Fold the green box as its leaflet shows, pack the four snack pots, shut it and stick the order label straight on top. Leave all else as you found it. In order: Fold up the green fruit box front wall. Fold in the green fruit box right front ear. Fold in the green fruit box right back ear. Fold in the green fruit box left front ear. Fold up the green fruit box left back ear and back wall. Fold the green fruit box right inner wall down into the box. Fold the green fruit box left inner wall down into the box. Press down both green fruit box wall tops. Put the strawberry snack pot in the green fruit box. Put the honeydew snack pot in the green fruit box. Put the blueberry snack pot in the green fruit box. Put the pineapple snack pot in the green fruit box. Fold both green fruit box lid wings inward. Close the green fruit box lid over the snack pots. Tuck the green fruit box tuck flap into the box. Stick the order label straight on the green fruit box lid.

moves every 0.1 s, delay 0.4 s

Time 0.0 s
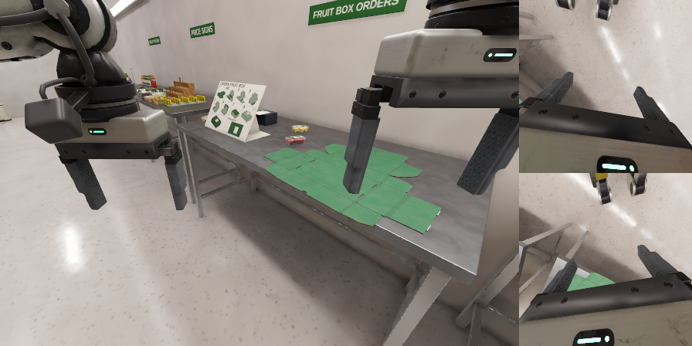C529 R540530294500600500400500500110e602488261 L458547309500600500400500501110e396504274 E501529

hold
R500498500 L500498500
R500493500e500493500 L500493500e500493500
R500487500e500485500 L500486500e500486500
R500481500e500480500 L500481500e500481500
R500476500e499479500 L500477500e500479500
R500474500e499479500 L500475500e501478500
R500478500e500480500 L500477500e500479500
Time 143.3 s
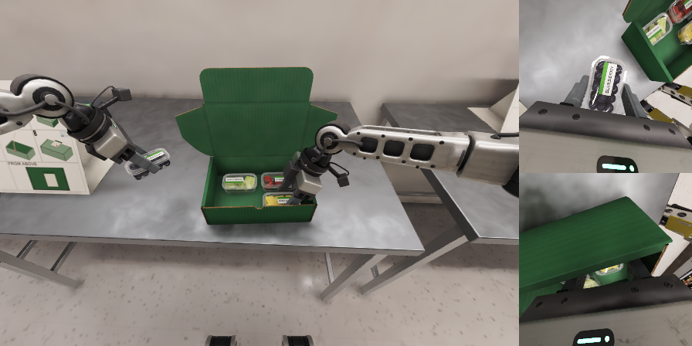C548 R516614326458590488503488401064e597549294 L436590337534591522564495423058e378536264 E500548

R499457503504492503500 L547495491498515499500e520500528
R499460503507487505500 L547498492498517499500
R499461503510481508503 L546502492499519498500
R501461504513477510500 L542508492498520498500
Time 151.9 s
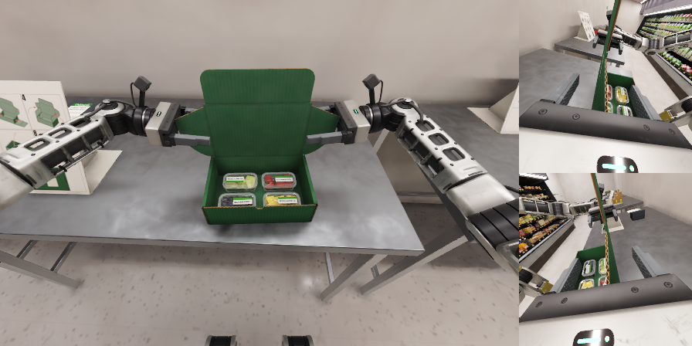C548 R527573352401514498498500600105e595571283 L473573350599514504504501400104e397560281 E500548

R473503492503499500500 L526502494502501500500
R480504491506499500491 L519503493506500500492
R488506489511499500500 L512506490511501501500
R494508487515500500496 L508509487515501501496
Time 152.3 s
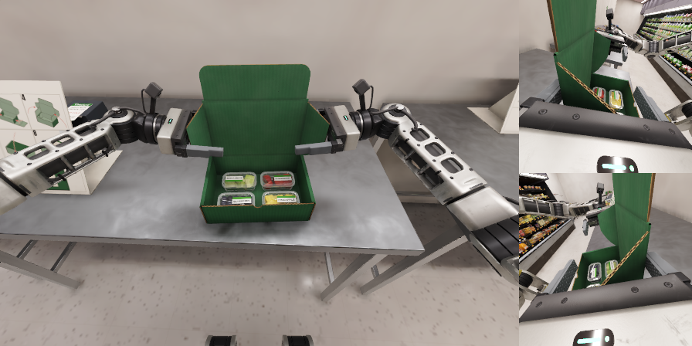C548 R518573345401514498498500600106e596574279 L483573344599514504504501400104e394560278 E500548

R499510487517500500500 L504510486517500501500
R499511487517500500500 L502512485517501501497
R500512488517500501500 L502512487517501501500
R499512489517499501497 L502513488517501501500
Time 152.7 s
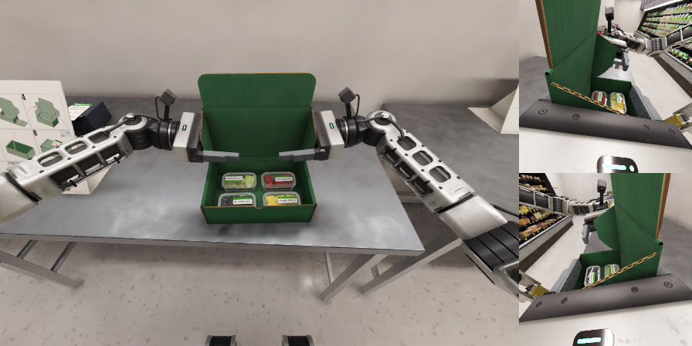C548 R511575341401514499497487599089e595578278 L490575341599514505503513401089e396562278 E500548

R499513490517499500500 L502514489517501500500
R499513490517500500500 L502514490517500500500
R499513491517500500500 L502514491516500501500
R499512492515500500500 L501512492515501501497
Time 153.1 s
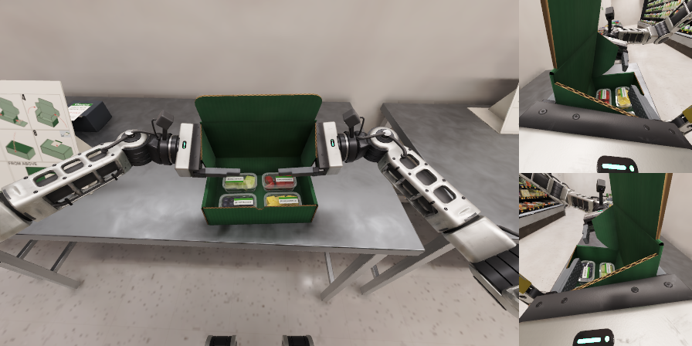C548 R511579336401513503498464593089e596582271 L490579336599513509503536407086e394566273 E500548

R499509494511500500500 L501509494512501501500
R499505496507499500500 L502506496508500501500
R499502499504499500500 L502503498
R499501500501500500500
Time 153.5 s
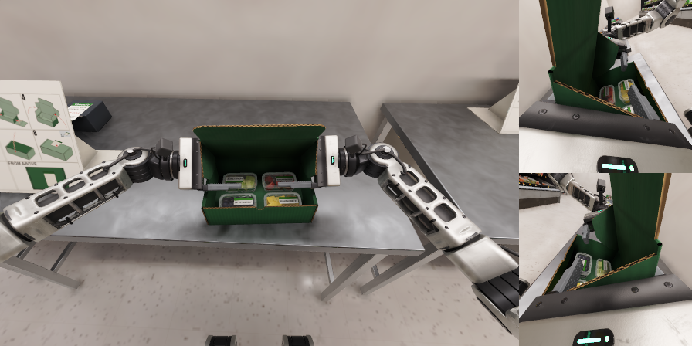C548 R511584332401511506498441581086e596586264 L490584332599511512503558419086e394571267 E500548

hold
hold
hold
hold
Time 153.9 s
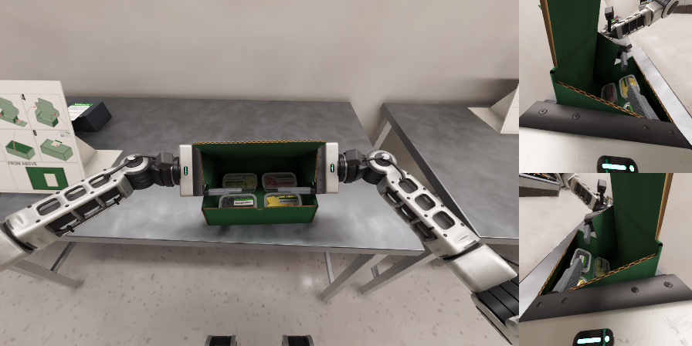C548 R511587330401510506498432573086e596588261 L490587330599510513502568427084e394574265 E500548

hold
R499500499 L502500499500500500491
R501497497497500499500 L502500498
R503492493494501498513 L502500497499500500487
R506486489489502497500 L502500498
R509480484485502497512 L502500498498500501495
R511475483483501497500
R510470485483501497500
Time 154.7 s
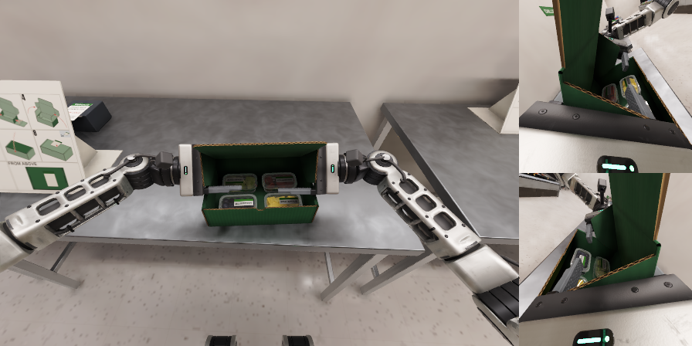C548 R511587330401510506498432573086e596588261 L490586330599510513503568427075e394574264 E500548

R506463489483501498500
R503456494482501499500
R501452500483500499500
R500452506485500500500
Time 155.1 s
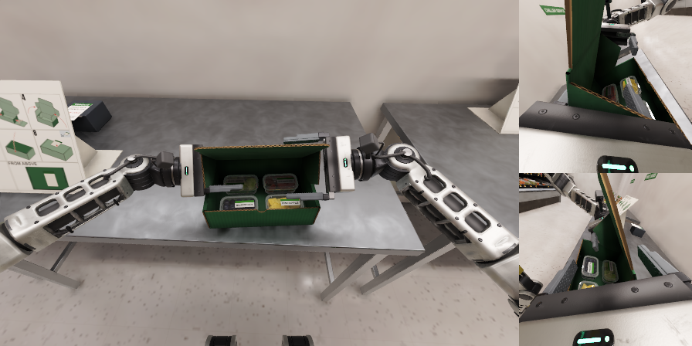C548 R515578324401516506497449586110e605582259 L491586329599510514504567426068e394574264 E500548

R500460516489500500500
R500471525492500500500
R499491529
R499510527
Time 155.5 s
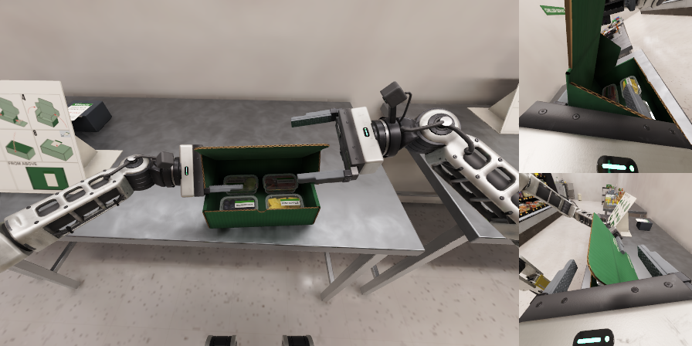C548 R517560321402520502497473596110e611572264 L491586329599510514504567426068e394574264 E500548

R500522513501500500500
R501527498503500500500
R501529488504500500500
R500530484505500500489
